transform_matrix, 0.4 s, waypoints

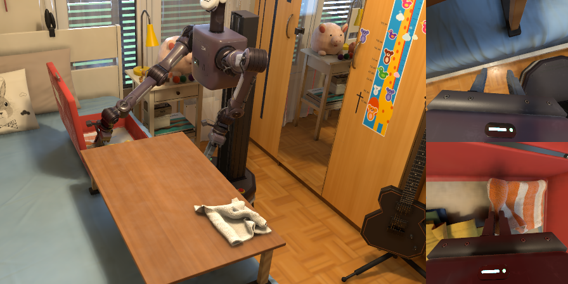R 669 -65 610, 26 -41 -88, -1 -91 42, 8. L 252 340 668, 42 0 -91, -31 -94 -15, 40. Base. Camera 1144 1886 1751, -44 -75 -49, -88 48 6
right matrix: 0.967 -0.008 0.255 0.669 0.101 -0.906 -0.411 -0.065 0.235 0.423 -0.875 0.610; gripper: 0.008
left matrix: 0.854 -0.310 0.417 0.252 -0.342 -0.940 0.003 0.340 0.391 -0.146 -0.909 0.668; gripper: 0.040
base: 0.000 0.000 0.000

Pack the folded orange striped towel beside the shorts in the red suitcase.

right matrix: 0.967 -0.008 0.255 0.669 0.102 -0.906 -0.411 -0.061 0.234 0.424 -0.875 0.613; gripper: 0.040
left matrix: 0.855 -0.306 0.418 0.252 -0.338 -0.941 0.004 0.340 0.392 -0.145 -0.908 0.668
